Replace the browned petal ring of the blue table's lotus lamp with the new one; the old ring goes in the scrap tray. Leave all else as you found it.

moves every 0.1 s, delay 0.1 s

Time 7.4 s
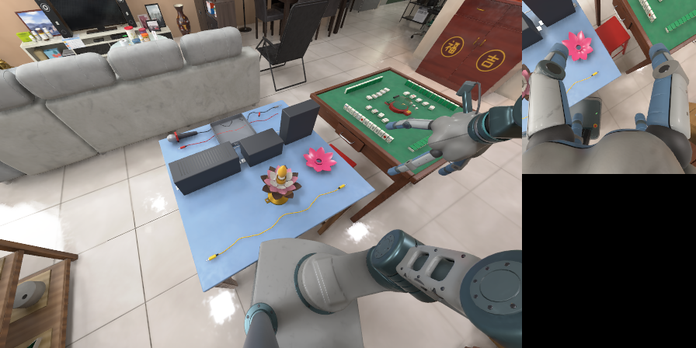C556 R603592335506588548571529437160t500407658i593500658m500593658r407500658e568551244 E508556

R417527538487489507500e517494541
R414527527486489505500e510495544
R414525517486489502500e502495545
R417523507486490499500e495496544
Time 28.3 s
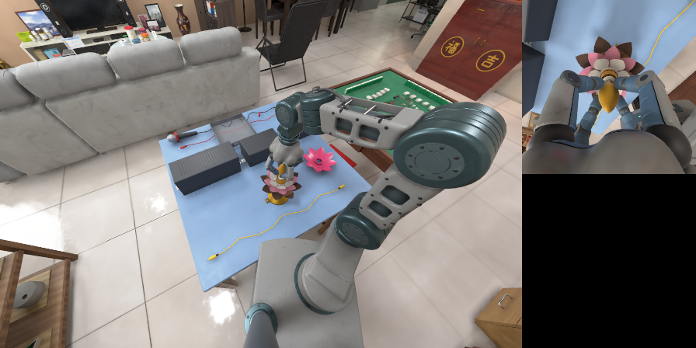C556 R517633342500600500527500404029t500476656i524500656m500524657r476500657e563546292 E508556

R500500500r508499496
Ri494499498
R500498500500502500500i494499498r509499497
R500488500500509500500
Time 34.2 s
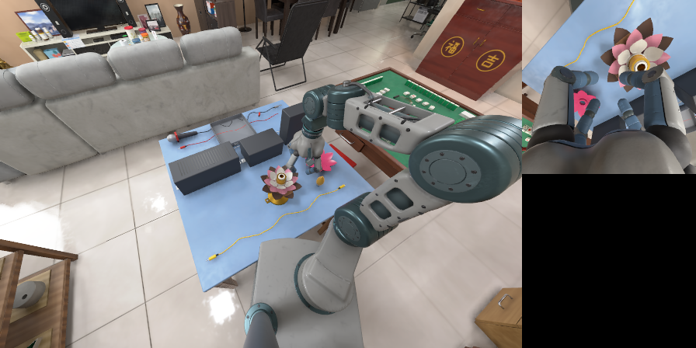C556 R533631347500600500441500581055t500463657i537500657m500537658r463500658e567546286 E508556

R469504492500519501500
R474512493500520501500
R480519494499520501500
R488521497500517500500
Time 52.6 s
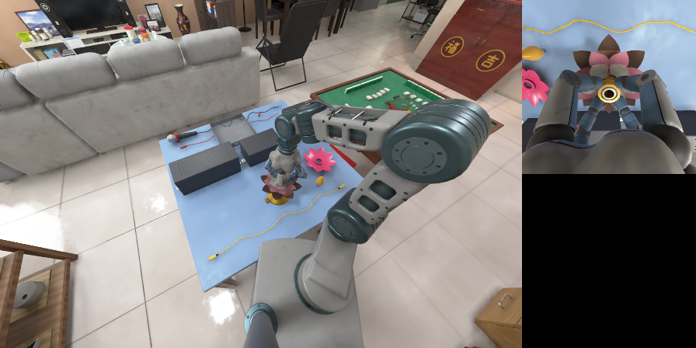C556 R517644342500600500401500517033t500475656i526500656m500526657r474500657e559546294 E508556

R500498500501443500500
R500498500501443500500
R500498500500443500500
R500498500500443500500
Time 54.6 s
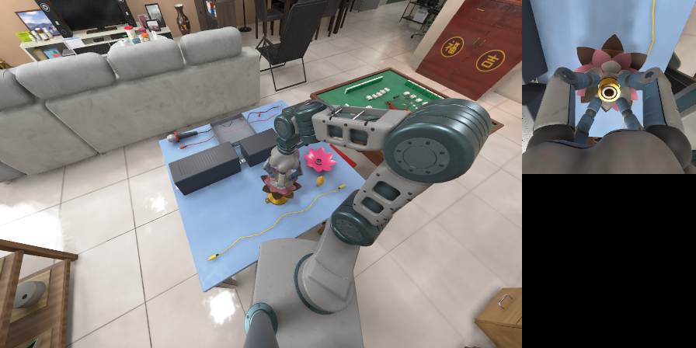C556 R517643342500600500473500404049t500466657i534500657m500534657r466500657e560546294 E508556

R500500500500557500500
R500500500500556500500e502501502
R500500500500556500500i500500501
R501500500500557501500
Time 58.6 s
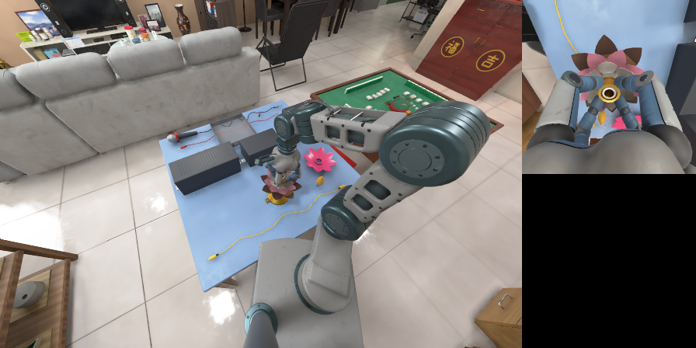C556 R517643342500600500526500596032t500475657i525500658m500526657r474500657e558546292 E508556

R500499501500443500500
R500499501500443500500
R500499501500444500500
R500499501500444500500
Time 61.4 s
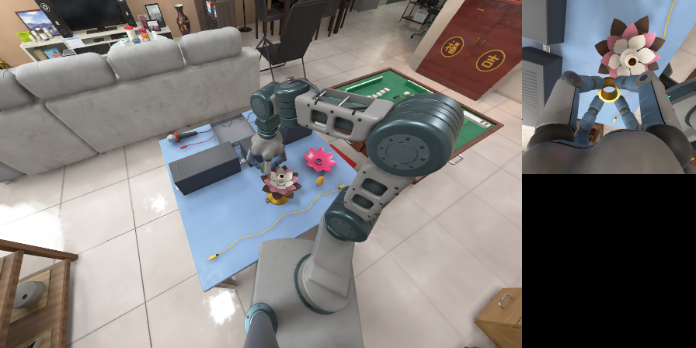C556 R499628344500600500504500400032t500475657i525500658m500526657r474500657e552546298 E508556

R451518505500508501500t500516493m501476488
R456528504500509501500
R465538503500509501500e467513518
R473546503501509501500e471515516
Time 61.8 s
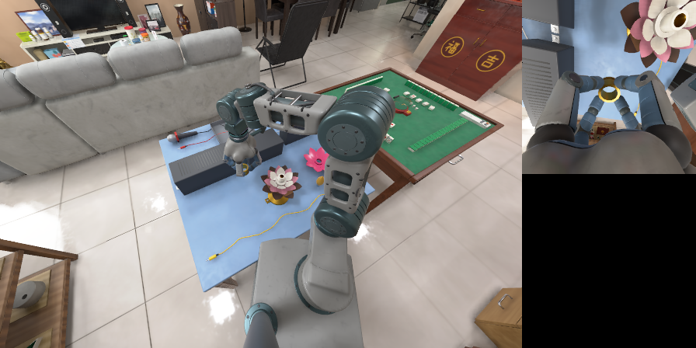C556 R478636345501600499491500400032t500475657i525500658m500526657r474500657e534549307 E508556

R483551502501509501500
R489552501501509501500
R494554501500508501500
R497553500500508500500
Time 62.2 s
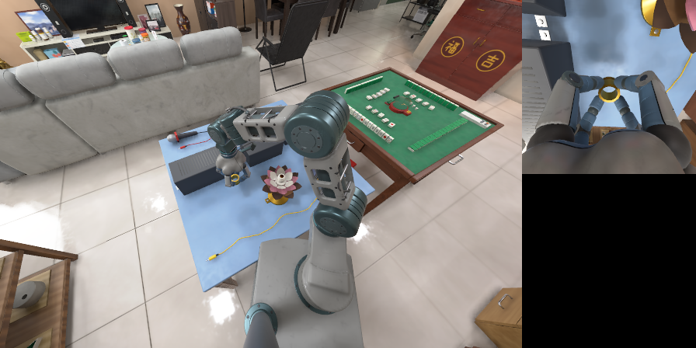C556 R468656346500600500478500402032t500475657i525500658m500526657r474500657e522556313 E508556

R500546500501509500500
R501537500501508501500
R502525500500505501500
R502515500
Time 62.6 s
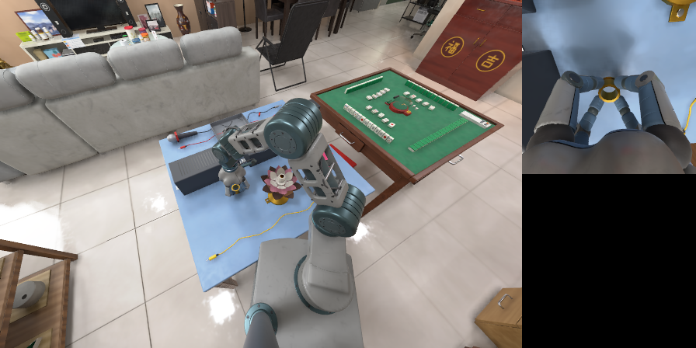C556 R467676346500600500466500406032t500475657i525500658m500526657r474500657e513563318 E508556

R500506500
hold
R501502500
hold
Rt500512495i482500492m501481492r517500493
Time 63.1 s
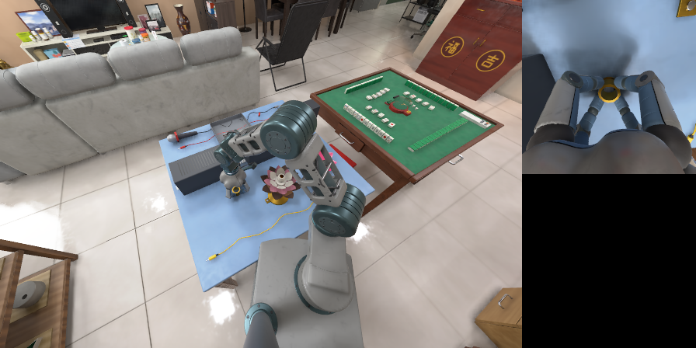C556 R467679346500600500465500406032t500475657i525500658m500526657r474500657e512564319 E508556

Rt500504499i494500498m500494498r506500498
R501501500t500499500i501500500m500501500r499500500
Rt500497500i503500500m500503500r497500500
R501499500t500495500i505500500m500505500r495500500
R501487500500499500500t500483499i517500499m500517499r482500499
R501472500t500473499i527500499m500527499r472500500
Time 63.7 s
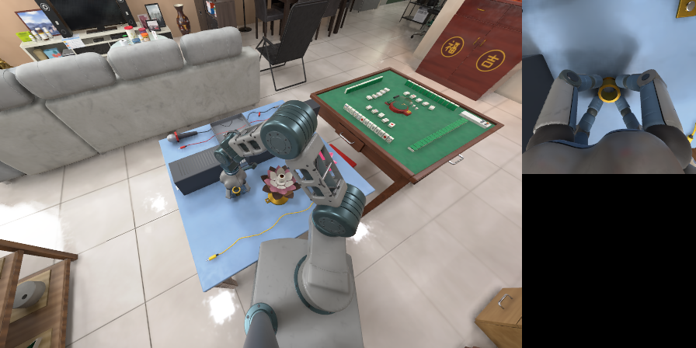C556 R468679346500600500465500406041t500470658i530500658m500531658r470500657e512564319 E508556

R502458500500499500500t500472500i533500499m500532499r467500500
R503450500500498500500t500477500i524500500m500523500r477500500
R506447500i513500500
R511447499500499499500t500494500
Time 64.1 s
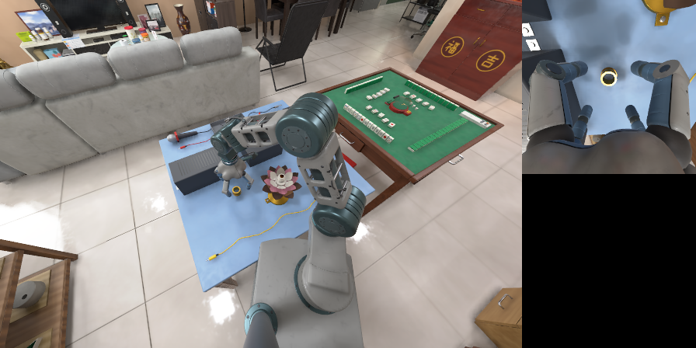C556 R468661346499600500467500406105t500438658i562500658m500562657r437500657e519557315 E508556

R518449498500499499500
R525453498500498500500
R535460497499498500500
R543469496499498499500
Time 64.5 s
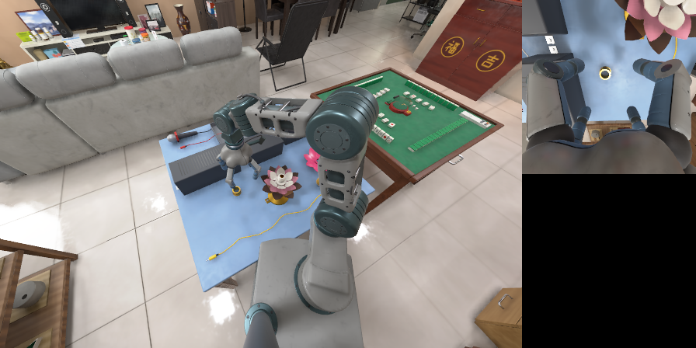C556 R477640345499600501469500405111t500435658i564500658m500565657r435500657e532550308 E508556

R549480495
R553490495499499499500
R555497495499499499500
R553502495500498500500
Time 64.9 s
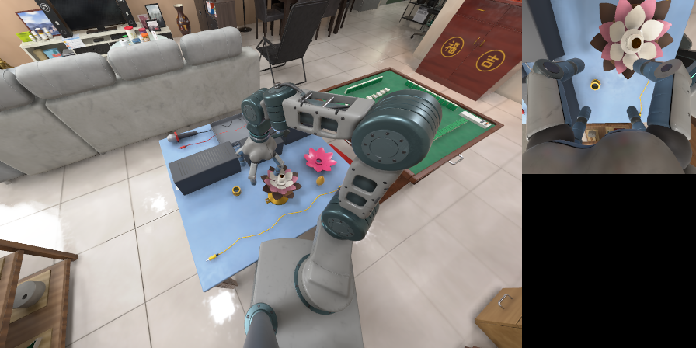C556 R498632344500600500471500404111t500435658i564500658m500565657r435500657e549547300 E508556

R547513495500498500500
R538525496
R522535498
R507538500
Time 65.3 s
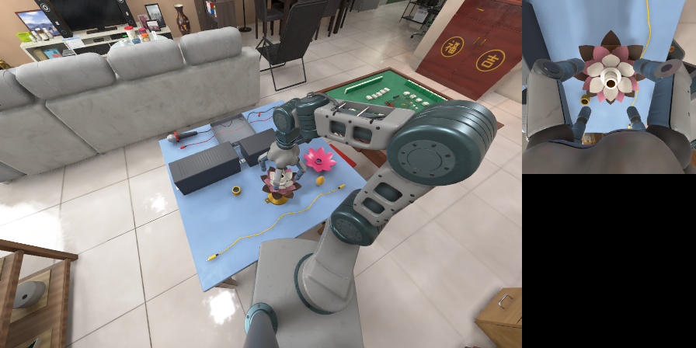C556 R516640342499600500473500404111t500435658i564500658m500565657r435500657e561546293 E508556

R500531500
R500521500
R501510500
hold
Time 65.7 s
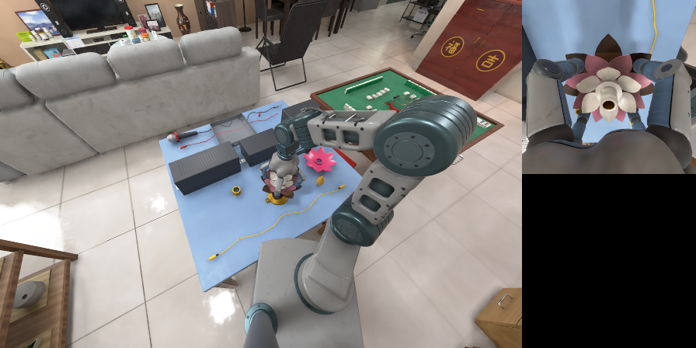C556 R517651342500600500473500404111t500435658i564500658m500565657r435500657e558547297 E508556

hold
Rt500505500i494500500m500494500r507500500
Rt500511500i488500500m500488500r512500500
Rt500511500
Rt500502500i495500500m500495500r505500500
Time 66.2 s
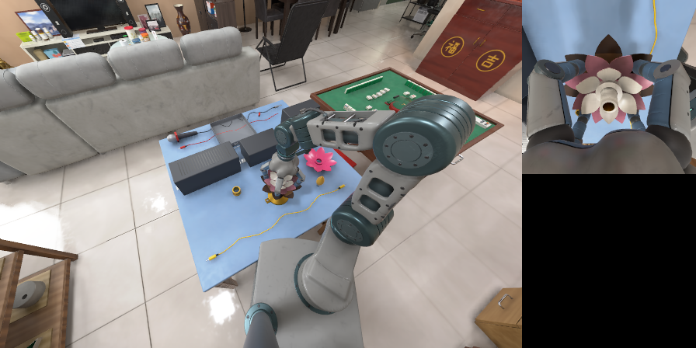C556 R517652342500600500473500404103t500439658i561500658m500561657r439500657e558547297 E508556

Rt500505499i488500499m500488499r512500499
Rt500510499i482500498m500482498r519500498
R500498500
R500492500
R500483500
R500474500
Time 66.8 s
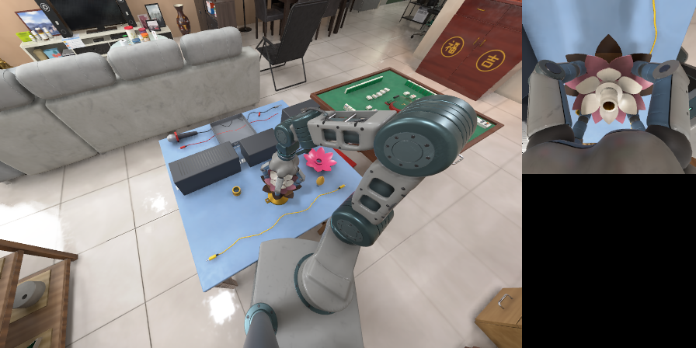C556 R517650342500600500473500404101t500440657i560500657m500560657r440500657e558547297 E508556

R500468500
R500464500
R498464498
R488468492
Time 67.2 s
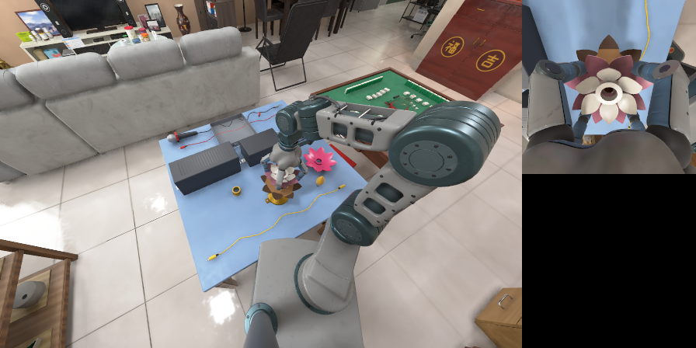C556 R517637342499600500473500404101t500440657i560500657m500560657r440500657e562546292 E508556

R475475484
R465486478
R461495474
R460500473
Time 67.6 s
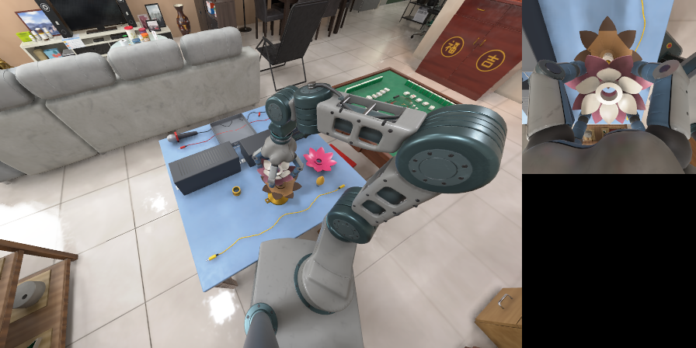C556 R508627336500600501473500404101t500440657i560500657m500560657r440500657e562546290 E508556

R459502473
R459505473
R461510474
R463517475
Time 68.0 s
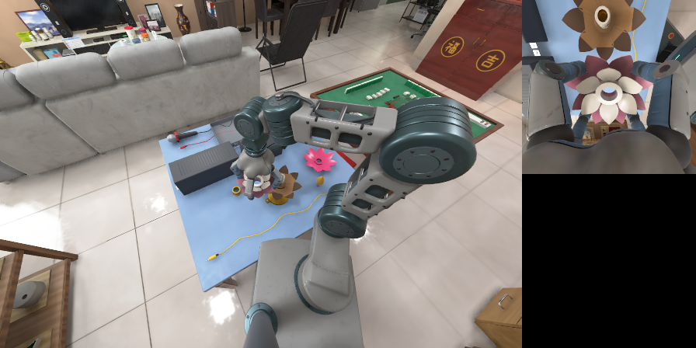C556 R491628324500600500472500404101t500440657i560500657m500560657r440500657e555546294 E508556

R466525477
R472533481
R478539485
R485543490
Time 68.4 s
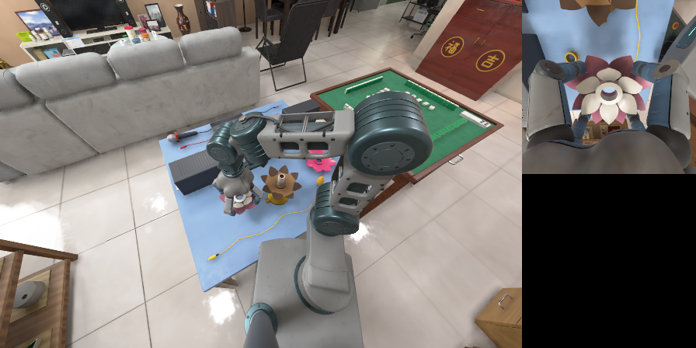C556 R477638314500600500473500404101t500440657i560500657m500560657r440500657e542546297 E508556

R490546493e472509506
R495548497e473511506
R498548499e472513507
R499546500
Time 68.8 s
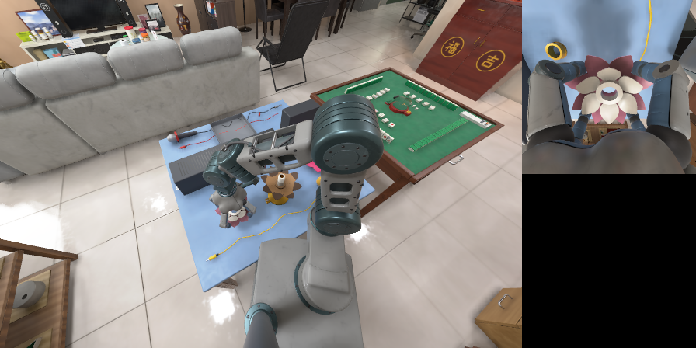C556 R472657311501600500473500404101t500440657i560500657m500560657r440500657e528549299 E508556

R501542501
R502533501
R501524501
R501516500
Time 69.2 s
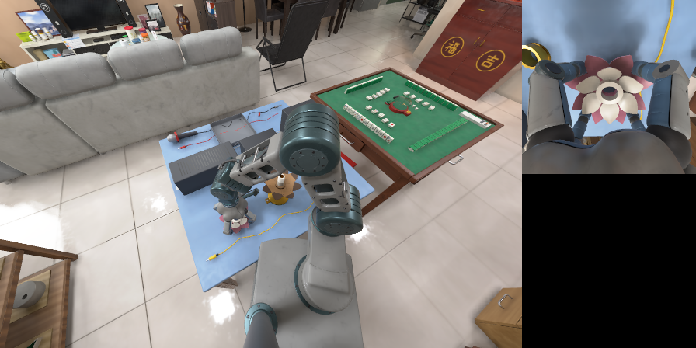C556 R471675310500600500473500404101t500440657i560500657m500560657r440500657e517555301 E508556

R501510500
R500505501
hold
hold
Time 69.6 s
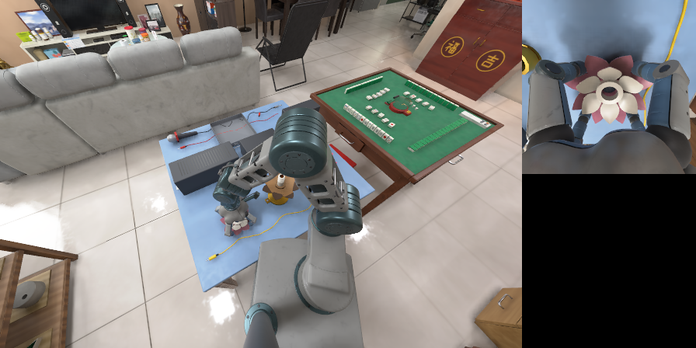C556 R472680310500600500473500404101t500440657i560500657m500560657r440500657e514557302 E508556

hold
Rt500505500i491500500m500492500r509500500
Rt500499500i501500500m500500501r501500500
Rt500498500i502500500m500502500r498500500
Rt500496500i504500500m500504500r496500500
Rt500490500i510500500m500510500r490500500
Rt500478500i522500500m500522500r477500500
Rt500482500i518500500m500518500r481500500
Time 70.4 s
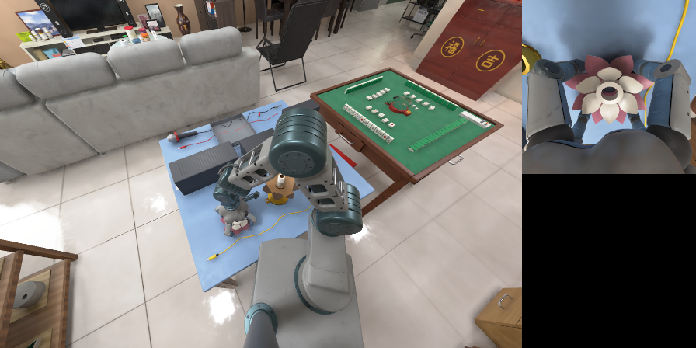C556 R471680311500600500473500404111t500435658i565500658m500565658r435500657e514557302 E508556

Rr488500499
hold
hold
R500493500
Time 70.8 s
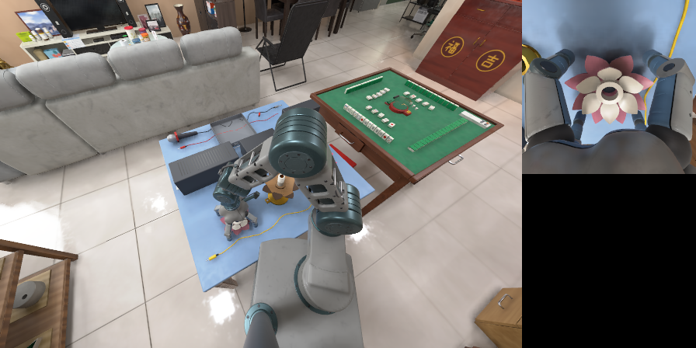C556 R471680311500600500473500404146t500417658i582500658m500582658r417500657e514557302 E508556

R500481500r500500501
R501468500500502500500
R501458500500506500500
R502453501500510499500r501500500
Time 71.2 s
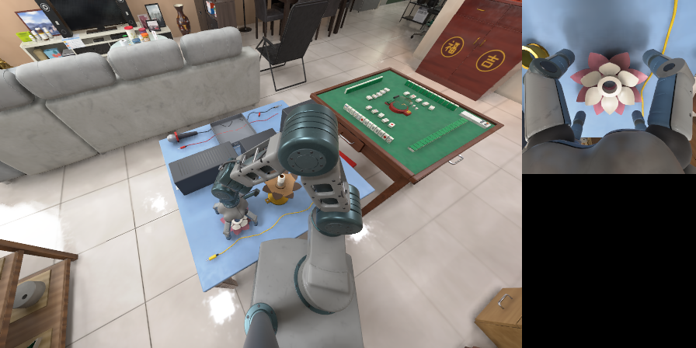C556 R472673311499600500472500404146t500417658i582500658m500582658r417500658e519554301 E508556

R504452502500515499500
R507454505500518500500
R512456508500519500500
R518460512499518499500
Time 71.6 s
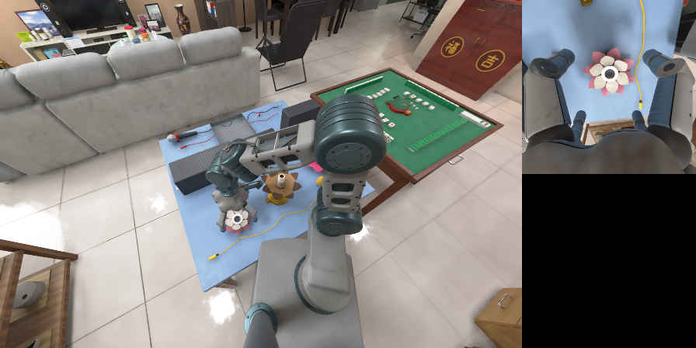C556 R473653312499600501453500412146t500417658i582500658m500582658r418500658e533548299 E508556

R523465516499518499500
R529471520500519499500
R534478523500519500500
R537486524500518500500
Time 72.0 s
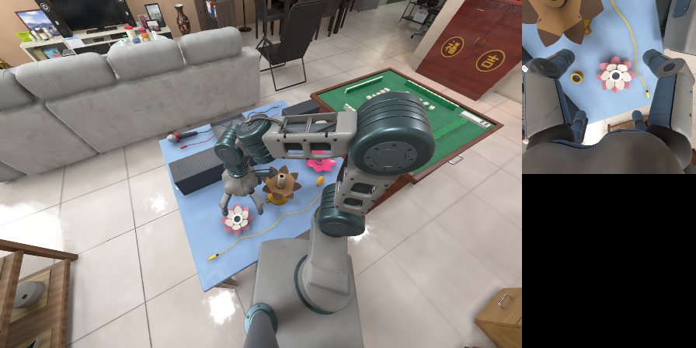C556 R483638318500600500431500428146t500417658i582500658m500582658r418500658e547546297 E508556

R538492525500518499500
R538497526500518499500t500501500
R538499526500518500500
R539502526500518500500
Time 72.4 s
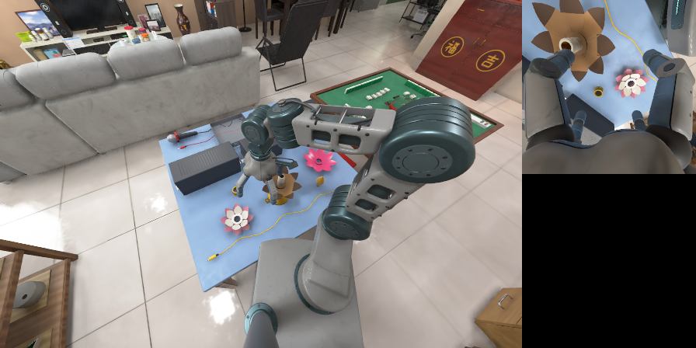C556 R498633329500600500414500449146t500417658i582500658m500582658r418500658e557546293 E508556

R538506525500518499500
R532516521500518499500
R523529515500518500500
R513538509501515500500
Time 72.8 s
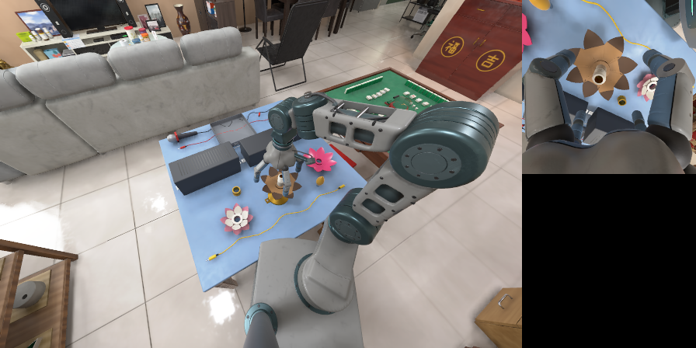C556 R514637340500600500404500474145t500418658i582500658m500582658r418500658e561546292 E508556

R505540503501509499500
R501534500
R500525500
R500515500
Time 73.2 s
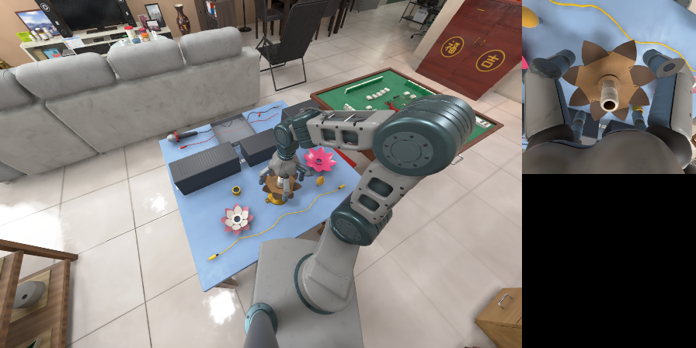C556 R517652342500600500401500488145t500418658i582500658m500582658r418500658e557547298 E508556

R499506500
hold
hold
hold
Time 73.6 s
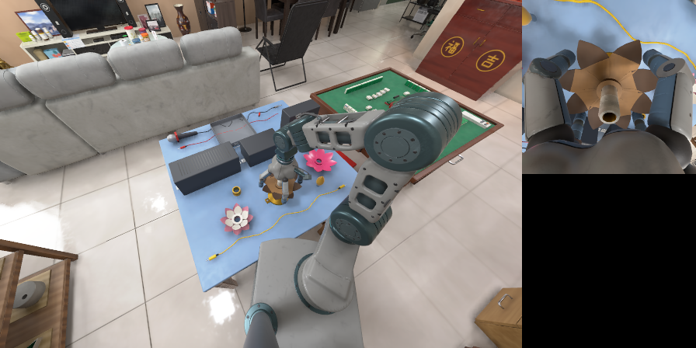C556 R517656342500600500401500488145t500418658i582500658m500582658r418500658e555547300 E508556

Rt500511500i489500500m500489500r512500500
hold
Rt500511500i489500500m500489500r511500500
Rt500511500i489500500m500490500r511500500
Rt500500499i490500500m500489500r510500500
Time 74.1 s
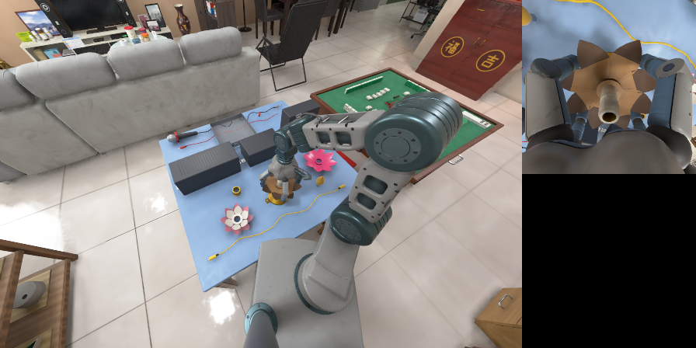C556 R517656342500600500401500488125t500429658i572500658m500573658r428500658e555547299 E508556

Rt500502500i496500500m500496500r505500500
Rt500506501i491500501m500491501r510500501
Rt500511501i486500501m500487501r515500501
R500494500
R500483500t500509500
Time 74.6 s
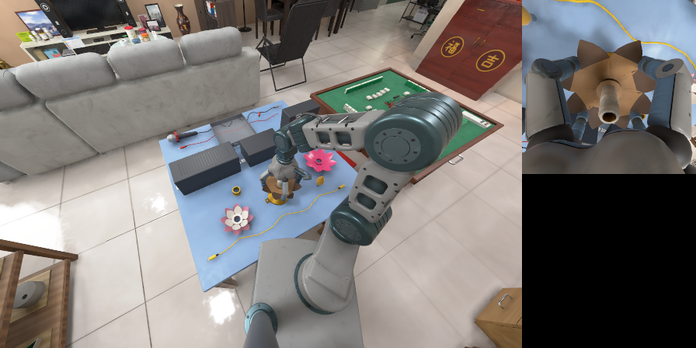C556 R517656342500600500401500488120t500431658i570500658m500570658r431500658e555547299 E508556

R500473500
R500465500
R500461500
R500460500
